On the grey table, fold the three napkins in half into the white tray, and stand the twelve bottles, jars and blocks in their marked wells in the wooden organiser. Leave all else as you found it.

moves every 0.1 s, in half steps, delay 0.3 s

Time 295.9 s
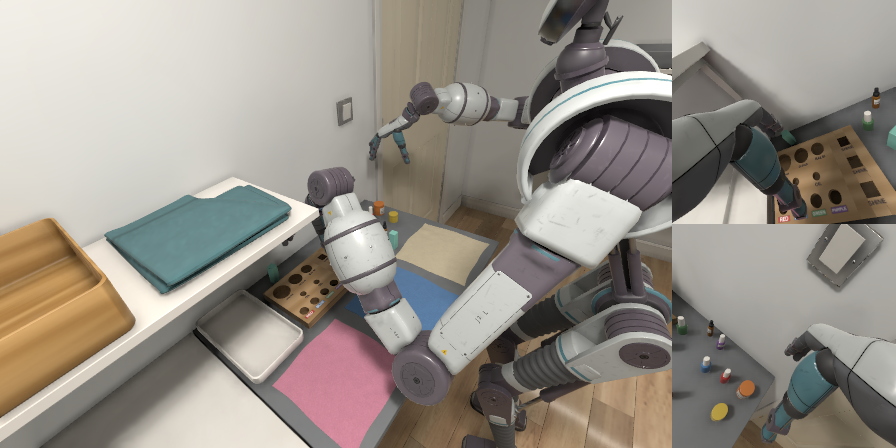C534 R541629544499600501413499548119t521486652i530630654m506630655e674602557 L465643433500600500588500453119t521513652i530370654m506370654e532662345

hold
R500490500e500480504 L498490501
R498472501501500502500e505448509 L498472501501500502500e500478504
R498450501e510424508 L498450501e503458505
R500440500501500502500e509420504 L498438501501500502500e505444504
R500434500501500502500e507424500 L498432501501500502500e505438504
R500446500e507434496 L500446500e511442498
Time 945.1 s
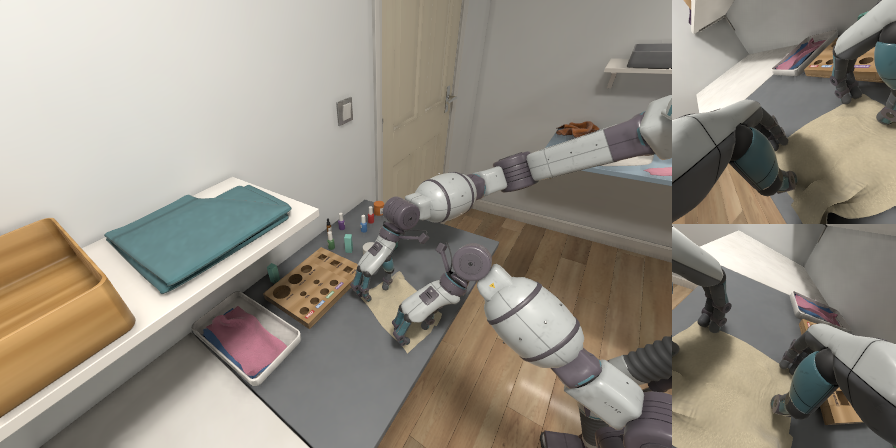C534 R513684423501600493412498452049t521523653i530593655m506593655e637628489 L535685384495600505591503542050t521477653i530407655m506407655e633676312

R500502500
L500504500
hold
L500502500
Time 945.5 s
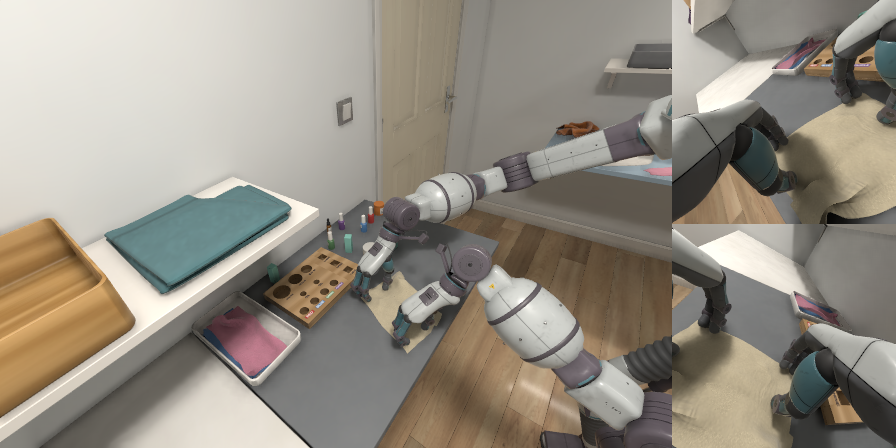C534 R513685423501600493412498452049t521523653i530593655m506593655e637628489 L535686384495600505591503542050t521477653i530407655m506407655e634676312

L500502500
R500502500 L500504500
hold
hold
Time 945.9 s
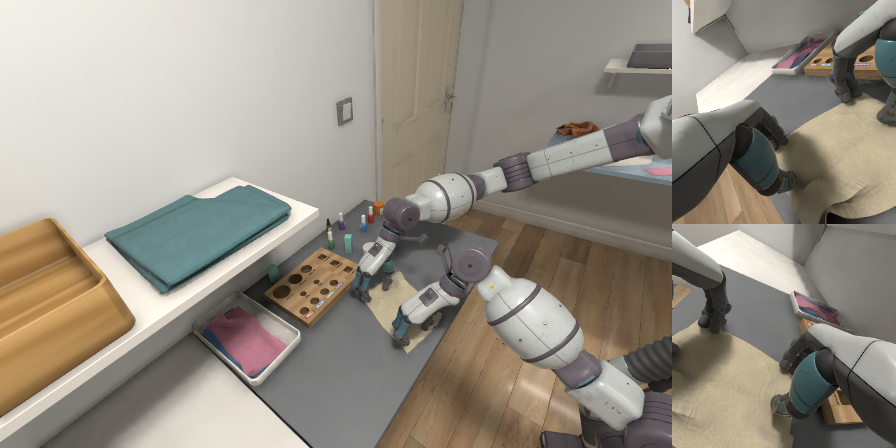C534 R513685423501600493412498452049t521523653i530593655m506593655e637628489 L535686384495600505591503542050t521477653i530407655m506407655e634676312

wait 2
L500504500
R500502500 Lt500500501
hold
L500502500
hold
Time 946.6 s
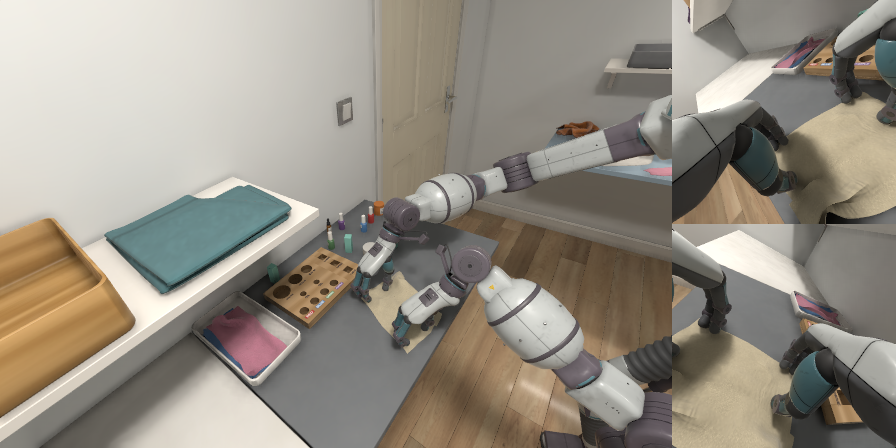C534 R513685423501600493412498452049t521523653i530593655m506593655e637629488 L535686384495600506591503542050t521477653i530407655m506407654e634676312

R498502501 Lt500501500
L500504500
hold
Lt501501500
R500502500
hold
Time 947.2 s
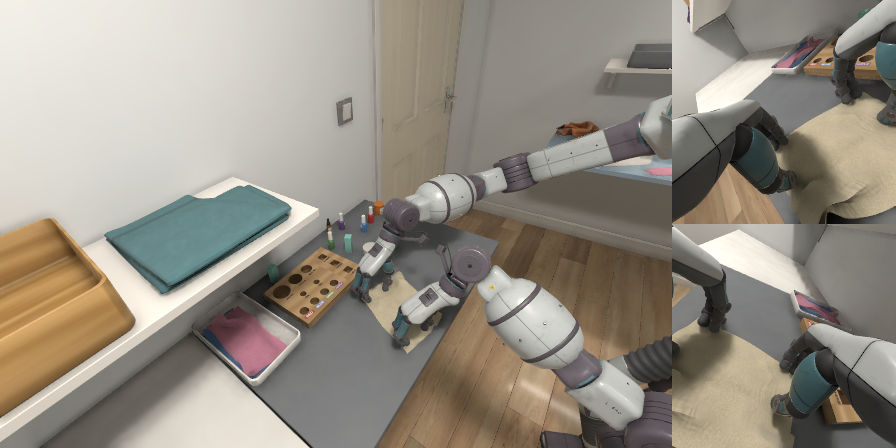C534 R513686423501600493412498452049t521523653i530593655m506593655e637629488 L535686384495600506591502542049t521477653i530407655m506407655e634676312

hold
Rt500502500i500498500m500498500 Lt500498500i500503500m500502500
R497502499t501503500m500499500 L497502499t500497500m500501500
R495502496t501510499i499494499m500497499 L494502499t501490498i500507498m500503499
R492502495t501516497i499490498m500495499 L492504498t501483497i500510498m500505499
R492502495t501517497i500490498m500494499 L493502497t501484497i500510498m500506499
R493500497t501512498i500492499m500495500 L493502497t500489498i500507499m500505499
R494500499t500507499i500494500m500495500 L494502499t500493498i500506499m500505499
